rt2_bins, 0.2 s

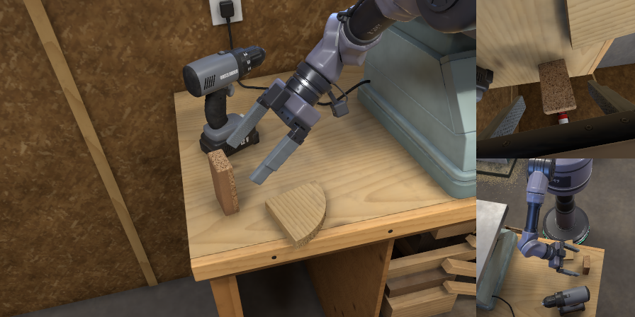R 618 189 97, -13 75 -65, -99 -17 0, 110. Camera 79 255 508, 79 -8 -60, -18 -98 -11

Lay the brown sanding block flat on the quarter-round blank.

0 128 128 128 128 128 128 0
